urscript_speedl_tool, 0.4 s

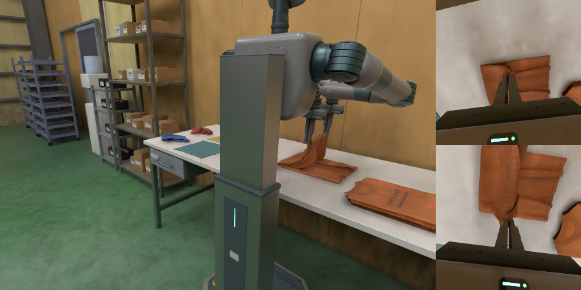R 463 371 1278, -4 100 4, 70 6 -71, 5. L 621 370 1436, -5 100 5, 70 7 -71, 5. Base. Camera 1356, 0 30 96, 100 1 0

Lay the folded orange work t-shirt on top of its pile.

speedl(in_tool([0.000, 0.093, 0.071, 0.06, -0.01, 0.01]), a=5) # right
rq_move(249) # right
speedl(in_tool([-0.001, 0.095, 0.071, 0.07, -0.01, 0.02]), a=5) # left
rq_move(246) # left
set_base([0.000, 0.000, 0.000])
